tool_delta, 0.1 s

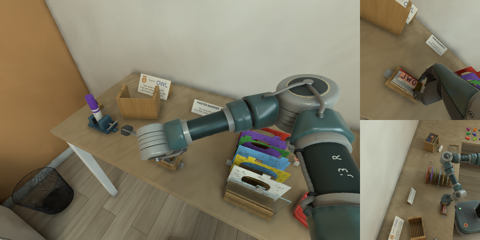R -34 491 313, -2 100 -5, 43 5 90, 15, tips 15 28 125, 15 73 125, 6 43 74, -10 40 66, -22 40 59. Base. Camera 1337, 0 70 71, 100 0 0

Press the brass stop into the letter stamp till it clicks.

R500501498500500500485t501511497i501489498m500500498r500500498l501500498 B500500500
